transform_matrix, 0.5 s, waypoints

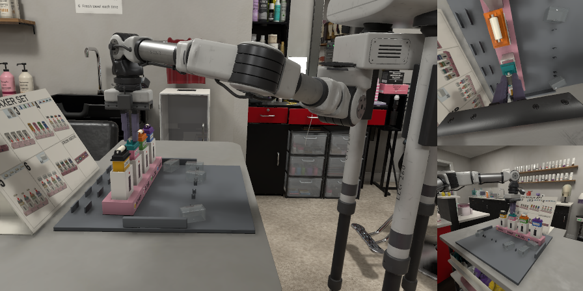R 789 18 168, 0 0 -100, -100 6 0, 11. Base. Camera 589 871 379, -3 -96 -26, -100 3 2
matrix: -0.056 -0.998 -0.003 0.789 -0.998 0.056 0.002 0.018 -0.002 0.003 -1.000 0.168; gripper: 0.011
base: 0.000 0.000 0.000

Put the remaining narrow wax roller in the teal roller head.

matrix: -0.056 -0.998 -0.002 0.789 -0.998 0.056 0.002 0.018 -0.002 0.002 -1.000 0.164; gripper: 0.026
